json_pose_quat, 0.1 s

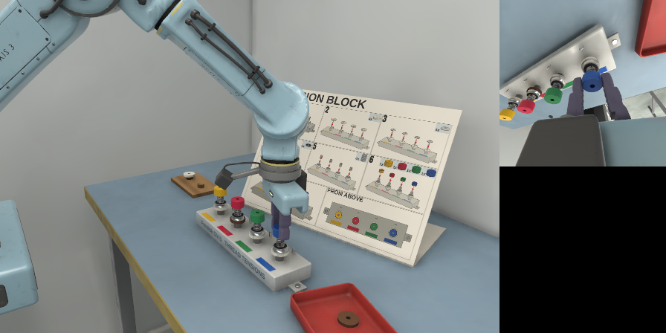R 550 -294 92, 0 0 -100, -29 -96 0, 25. Camera 161 -805 427, 51 79 -34, 84 -54 0
{"arm": {"position": [0.550, -0.294, 0.092], "rotation": [0.002, -0.989, 0.148, 0.001], "gripper": 0.025}}

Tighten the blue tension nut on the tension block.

{"arm": {"position": [0.556, -0.298, 0.092], "rotation": [0.000, -0.920, 0.392, 0.006], "gripper": 0.000}}
